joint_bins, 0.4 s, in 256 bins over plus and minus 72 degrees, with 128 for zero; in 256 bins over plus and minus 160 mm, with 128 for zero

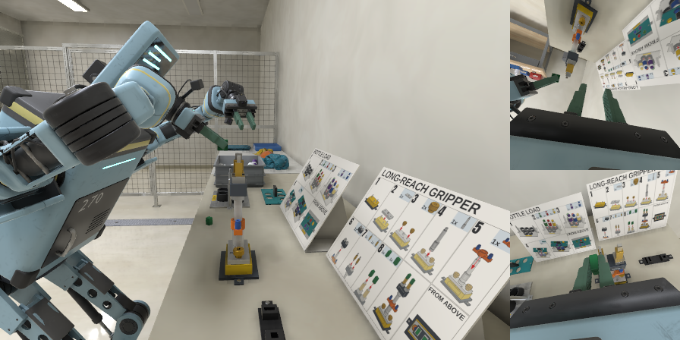R joints 142 27 -74 125 -115 98 85, 489 -51 331, 79 14 -60, 17 -99 -1, 13. L joints 152 58 -90 105 -54 56 -16, 532 165 368, 36 -74 -57, 90 44 0, 31. Torso joints 325. Base. Camera 632 -780 407, -8 98 -20, 100 8 1

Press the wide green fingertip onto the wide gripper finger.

130 119 127 121 127 130 130 0 128 128 128 128 128 128 128 73 128 128 128 128
